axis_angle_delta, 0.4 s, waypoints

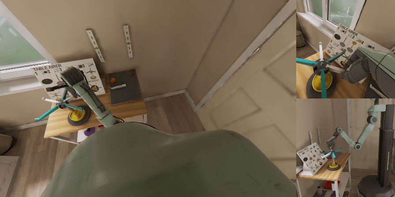R 645 201 211, -5 30 -95, 100 8 -2, 1, tips 19 41 148, 22 68 151, 8 54 76, -14 52 68. Base. Camera 89 -33 772, 45 -25 -86, -49 -87 0

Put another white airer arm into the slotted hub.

position: 0.0 0.0 0.0; gripper: 0.5; thumb: 0.0 -0.4 0.0; index: -0.1 0.4 0.0; middle: 0.0 -0.1 0.0; ring: 0.0 0.0 0.1
